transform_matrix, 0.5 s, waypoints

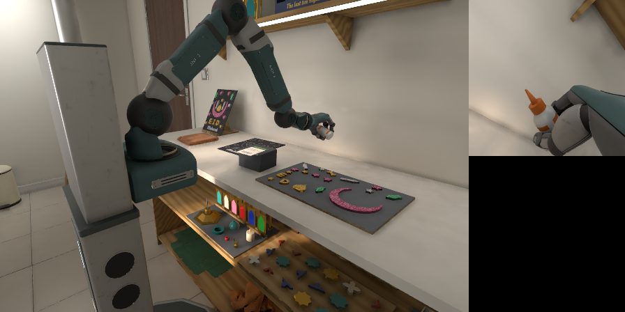R 702 -128 140, 61 -8 -79, 75 -25 61, 8, tips 15 32 123, 20 55 125, 4 55 124. Base. Camera -183 -641 379, 60 73 -32, 77 -64 -2
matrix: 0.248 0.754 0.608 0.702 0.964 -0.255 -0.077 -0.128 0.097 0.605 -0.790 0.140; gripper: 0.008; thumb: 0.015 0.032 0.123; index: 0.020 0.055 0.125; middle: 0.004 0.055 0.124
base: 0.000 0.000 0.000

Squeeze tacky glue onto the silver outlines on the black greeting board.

matrix: -0.129 0.764 0.633 0.759 0.847 0.417 -0.330 -0.013 -0.516 0.493 -0.701 0.141; gripper: 0.001; thumb: 0.017 0.044 0.120; index: 0.020 0.045 0.122; middle: 0.004 0.054 0.124
base: 0.000 0.000 -0.001
